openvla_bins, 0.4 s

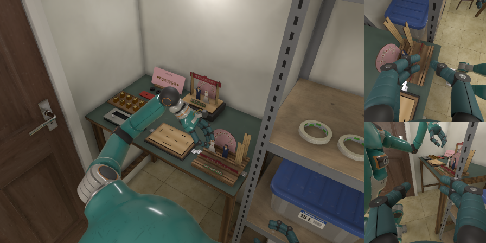R 261 351 869, -66 -42 62, 75 -46 47, 60, tips 0 -39 145, 12 38 146, -12 38 146. L 99 76 1074, 61 70 36, -34 65 -68, 20, tips 0 19 145, 12 -18 146, -12 -18 146. Base. Camera 951, 0 -75 -66

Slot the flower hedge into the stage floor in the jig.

128 128 128 128 128 128 122 128 128 128 128 128 128 128 128 128 138 168 159 158 122 171 44 128 131 129 128 125 129 128 125 129 128 128 128
